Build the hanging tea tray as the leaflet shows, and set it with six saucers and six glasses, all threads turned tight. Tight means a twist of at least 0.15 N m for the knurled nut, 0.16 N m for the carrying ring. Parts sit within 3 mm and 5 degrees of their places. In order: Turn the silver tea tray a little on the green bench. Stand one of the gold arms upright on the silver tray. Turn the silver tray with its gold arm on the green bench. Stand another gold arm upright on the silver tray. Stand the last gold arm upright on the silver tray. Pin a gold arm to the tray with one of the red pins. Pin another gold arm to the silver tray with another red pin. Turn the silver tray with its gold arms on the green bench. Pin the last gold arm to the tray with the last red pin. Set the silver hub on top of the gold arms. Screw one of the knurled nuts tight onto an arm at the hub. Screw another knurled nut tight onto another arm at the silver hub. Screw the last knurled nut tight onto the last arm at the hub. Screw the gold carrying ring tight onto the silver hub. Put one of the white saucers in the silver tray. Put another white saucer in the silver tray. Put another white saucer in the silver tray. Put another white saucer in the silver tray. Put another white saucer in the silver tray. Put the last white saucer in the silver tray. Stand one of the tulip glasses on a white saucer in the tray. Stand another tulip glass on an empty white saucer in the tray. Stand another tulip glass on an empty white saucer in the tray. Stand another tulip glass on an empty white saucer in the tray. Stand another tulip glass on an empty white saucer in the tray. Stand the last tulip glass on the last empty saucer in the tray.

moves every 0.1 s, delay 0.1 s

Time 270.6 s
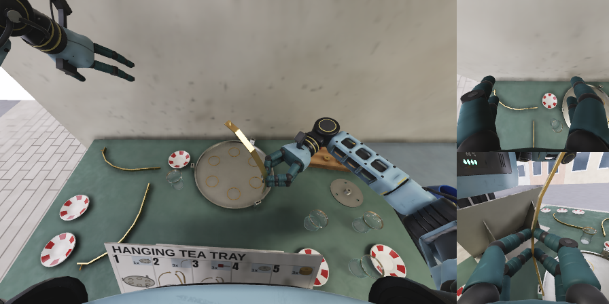C552 R529604302420518443444510582000t518493630i519506631m481506631r481493630e608589265 L419557357500577564600500501112t519566631i519434631m481434631r481566631e385556266 E500552

R503521504489508507500
R501519502
R500515500498502502500
R500509499
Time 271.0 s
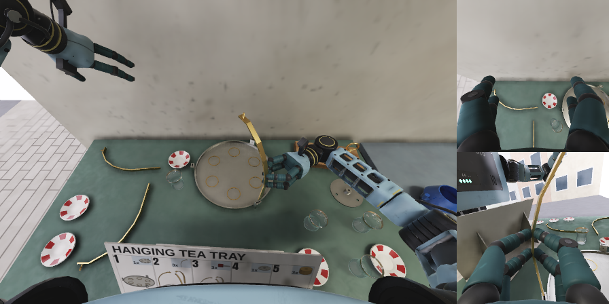C552 R530609305413500452452519586000t518493630i519506631m481506631r481493630e607594262 L419557357499577564600500501112t519566631i519434631m481434631r481566631e385556266 E500552

hold
hold
hold
hold
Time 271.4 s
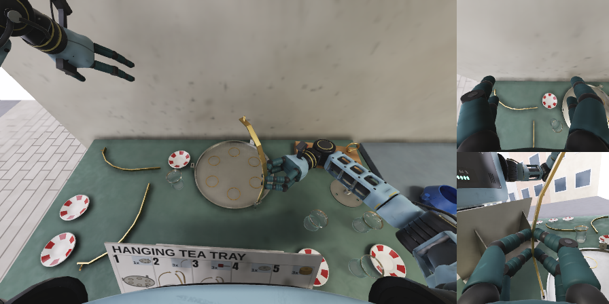C552 R530612305412500452453519586000t518493630i519506631m481506631r481493630e606595261 L419557357499577564600500501112t519566631i519434631m481434631r481566631e386556266 E500552

hold
Ri500462468m500463470r500534474
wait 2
R500501498500502500500
R500503498500504499500
R500504498500506499500
R500505498501506499500
R500503498
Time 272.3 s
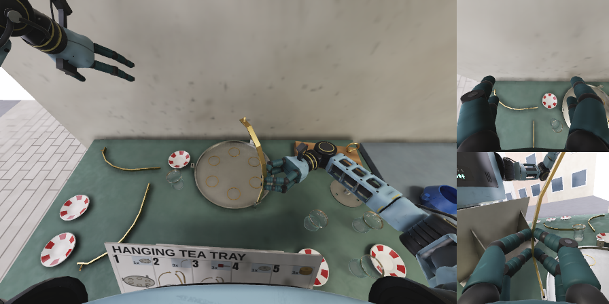C552 R530613305410501456457519588000t518493630i519506631m481506631r481493630e607595260 L419557357500577564600500501112t519566631i519434631m481434631r481566631e386556266 E500552

hold
hold
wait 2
R500501499
R500504499
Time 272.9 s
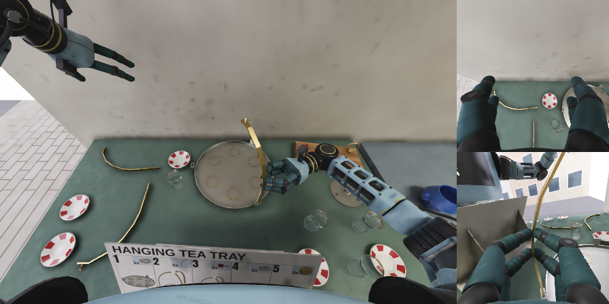C552 R530614305409501459459519589000t518493630i519506631m481506631r481493630e608595258 L419557357499577564600500501112t519566631i519434631m481434631r481566631e386556266 E500552

R500506499
R500507499
R500507499
R500507498
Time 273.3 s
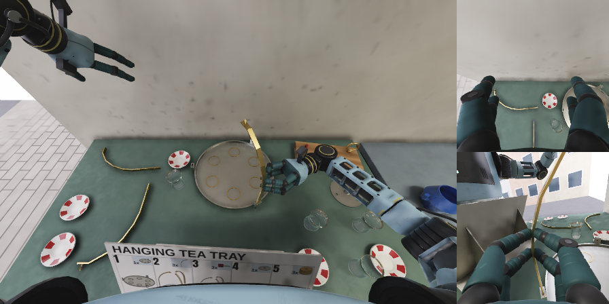C552 R530615305409501458459519589000t518493630i519506631m481506631r481493630e608595258 L419557357499577564600500501112t519566631i519434631m481434631r481566631e386556266 E500552

R500507498500501500500
R500507499
R500507499
R500506499
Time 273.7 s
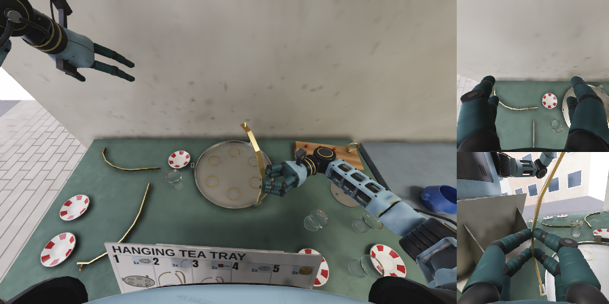C552 R530618305409501459460519590000t518493630i519506631m481506631r481493630e607596258 L419557357499577564600500501112t519566631i519434631m481434631r481566631e386556266 E500552

R499506499
R499506499
R499507499
R500507498
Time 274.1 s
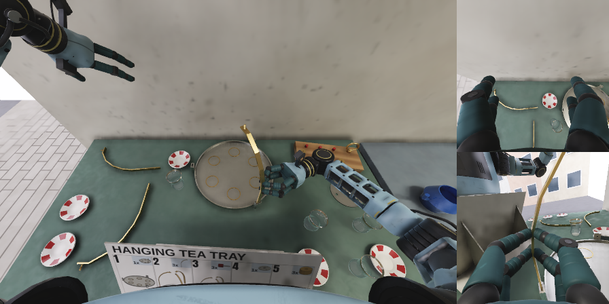C552 R530620305409501459460519590000t518493630i519506631m481506631r481493630e606597258 L419557357499577564600500501112t519566631i519434631m481434631r481566631e386556266 E500552

R500507498500500501500t501521489i500462467r500534473
R500506498
R500507499
R500506499
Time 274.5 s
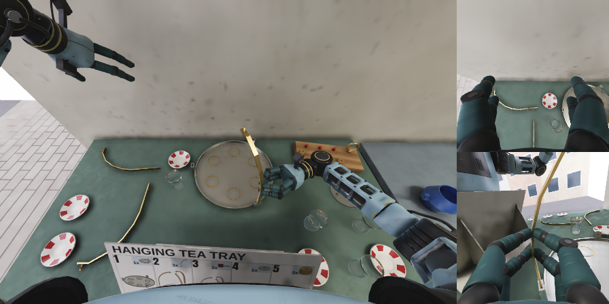C552 R530623305409500459460519590000t518493631i519506631m481506631r481493630e605598259 L419557357499577564600500501112t519566631i519434631m481434631r481566631e385556266 E500552

R499504499
hold
hold
hold
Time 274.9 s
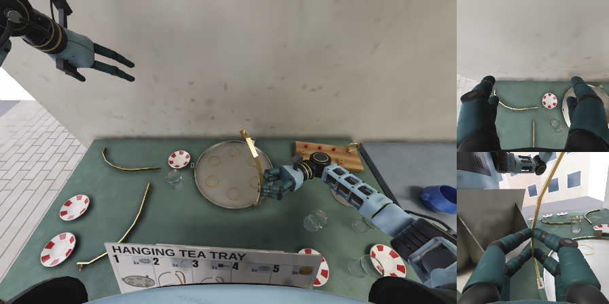C552 R530624305409500459460519590000t519493631i519506631m481506631r481493630e604599259 L419557357499577564600500501112t519566631i519434631m481434631r481566631e385556266 E500552

R500501499500500500500t500511495i500478487m500479488r500520489
Rt499500500i500501500m500501500r500500501
Rt500498500i500502500m500502500r500498500
Rt500496500i500504500m500504500r500496500
Rt500491499i500509499m500509499r500491499
Rt500491500i500510499m500510499r500490500
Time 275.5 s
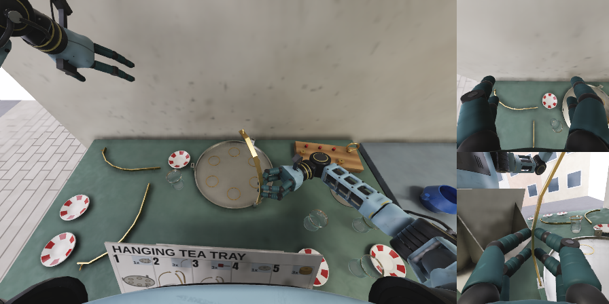C552 R530624305409500459460519590003t518490631i519509632m481509631r481490631e604599259 L419557357499577564600500501112t519566631i519434631m481434631r481566631e386556266 E500552

Rt500495501i500507500m500507500r500495501
Ri500502500m500503500
hold
hold
hold
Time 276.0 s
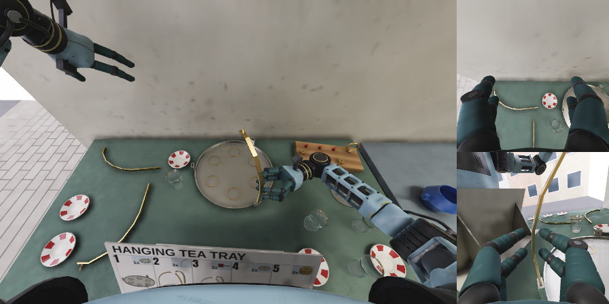C552 R530625305409500459460519590017t518483632i519517631m481517631r481483631e604599259 L419557357499577564600500501112t519566631i519434631m481434631r481566631e386556266 E500552

R503499500
R507499502
R513498504
R518496506
R521491508
